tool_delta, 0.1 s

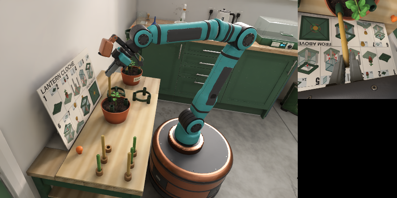R -146 429 777, -61 77 -20, 32 0 -95, 10. Camera 675, 6 58 81, 100 -10 0

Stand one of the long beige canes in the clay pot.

R505500506500501500490
